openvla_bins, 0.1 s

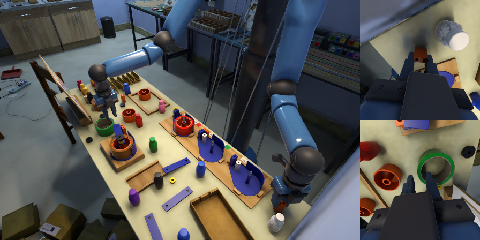R -333 -23 976, 0 75 66, -78 41 -47, 28. L 340 278 690, 0 75 66, -100 4 -4, 27. Base. Camera 694, 0 -75 -66

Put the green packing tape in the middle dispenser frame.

128 135 134 128 128 128 75 128 128 128 128 128 128 2 128 128 128
